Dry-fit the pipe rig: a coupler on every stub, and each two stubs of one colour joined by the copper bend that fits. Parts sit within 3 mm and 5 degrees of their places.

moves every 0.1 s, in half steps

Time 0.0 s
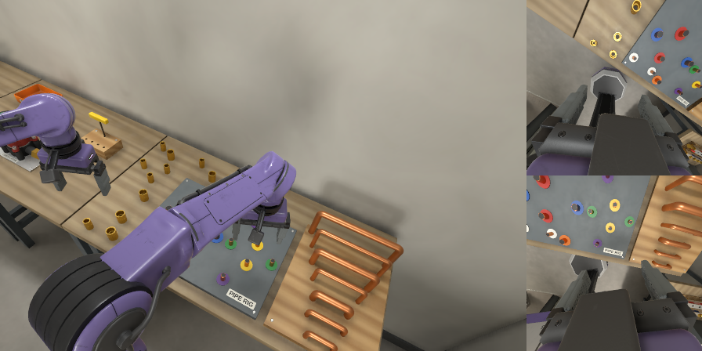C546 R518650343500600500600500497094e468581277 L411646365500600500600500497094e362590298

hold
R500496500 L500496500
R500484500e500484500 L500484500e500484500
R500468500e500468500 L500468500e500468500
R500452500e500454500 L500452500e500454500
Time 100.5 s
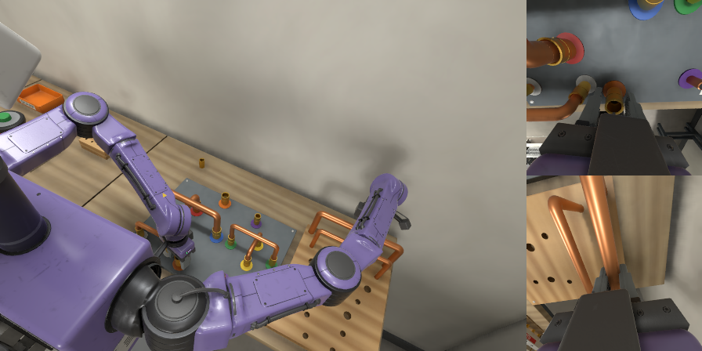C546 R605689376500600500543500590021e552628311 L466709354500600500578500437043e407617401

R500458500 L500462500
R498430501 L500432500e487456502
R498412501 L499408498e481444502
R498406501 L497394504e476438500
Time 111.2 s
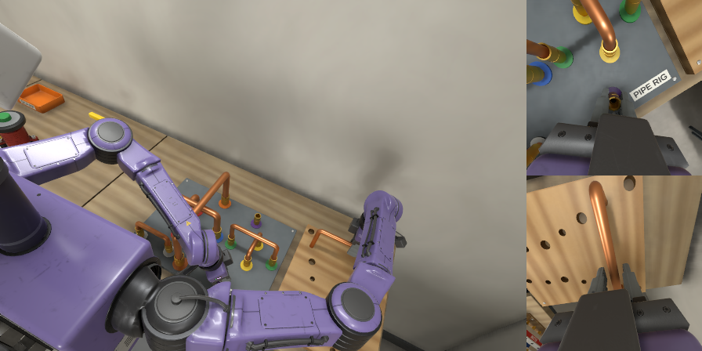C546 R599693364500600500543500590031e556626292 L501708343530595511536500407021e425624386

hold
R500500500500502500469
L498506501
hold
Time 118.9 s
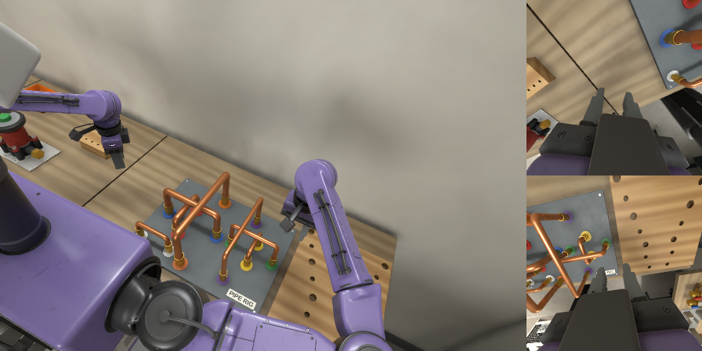C546 R544660354500600500590500457031e554618271 L408677418500600500536500407036e328616396

hold
hold
hold
hold
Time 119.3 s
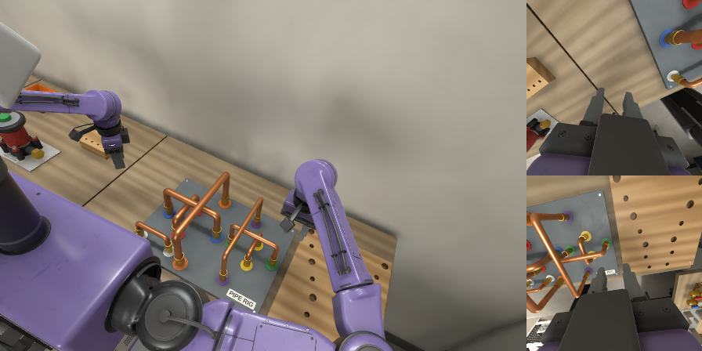C546 R544660354500600500590500457031e554618271 L408677418500600500536500407036e328616396

done
